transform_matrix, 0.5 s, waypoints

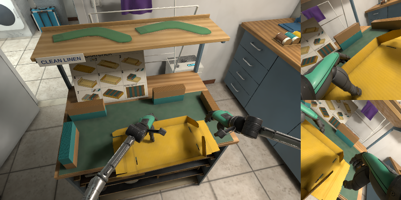R 557 -210 972, 14 3 -99, 98 13 14, 60, tips 15 10 124, 21 84 125, 4 84 126, -12 85 121, -28 87 110. L 645 45 896, 7 -29 -96, -94 31 -16, 96, tips 15 12 122, 21 -105 124, 4 -106 125, -12 -107 121, -28 -104 103. Base. Camera 183 163 1643, 66 -14 -74, -20 -98 1
right matrix: -0.137 0.981 0.136 0.557 0.990 0.135 0.028 -0.210 0.009 0.139 -0.990 0.972; gripper: 0.060; thumb: 0.015 0.010 0.124; index: 0.021 0.084 0.125; middle: 0.004 0.084 0.126; ring: -0.012 0.085 0.121; little: -0.028 0.087 0.110
left matrix: -0.344 -0.936 0.074 0.645 -0.907 0.310 -0.285 0.045 0.244 -0.165 -0.956 0.896; gripper: 0.096; thumb: 0.015 0.012 0.122; index: 0.021 -0.105 0.124; middle: 0.004 -0.106 0.125; ring: -0.012 -0.107 0.121; little: -0.028 -0.104 0.103
base: 0.000 0.000 0.000

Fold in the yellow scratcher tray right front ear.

right matrix: -0.117 0.916 -0.384 0.608 0.993 0.108 -0.045 -0.198 0.000 -0.387 -0.922 0.969; gripper: 0.059; middle: 0.004 0.085 0.126
left matrix: -0.344 -0.935 0.090 0.646 -0.907 0.306 -0.290 0.045 0.244 -0.181 -0.953 0.888; thumb: 0.016 0.008 0.123; middle: 0.004 -0.107 0.125; ring: -0.012 -0.107 0.122; little: -0.028 -0.105 0.102
